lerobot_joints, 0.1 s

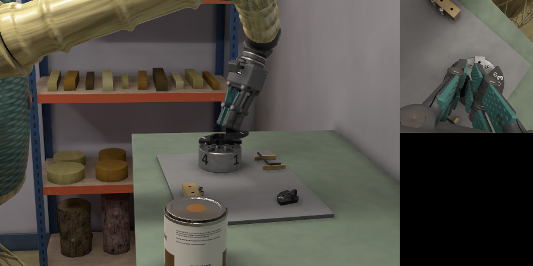R joints 112 14 62 91 129 87 40, 669 46 136, -38 -16 -91, -40 92 0, 9. Torso joints 776. Base. Camera 300 -1291 517, 21 94 -29, 98 -21 2
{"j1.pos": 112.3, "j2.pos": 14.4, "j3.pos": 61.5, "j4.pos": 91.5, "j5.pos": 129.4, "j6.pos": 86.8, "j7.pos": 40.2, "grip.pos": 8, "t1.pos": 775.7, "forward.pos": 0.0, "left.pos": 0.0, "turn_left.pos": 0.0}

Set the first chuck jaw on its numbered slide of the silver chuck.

{"j1.pos": 112.1, "j2.pos": 13.0, "j3.pos": 62.1, "j4.pos": 92.5, "j5.pos": 126.5, "j6.pos": 88.2, "j7.pos": 33.5, "grip.pos": 6, "t1.pos": 775.8, "forward.pos": -0.1, "left.pos": 0.0, "turn_left.pos": 0.0}
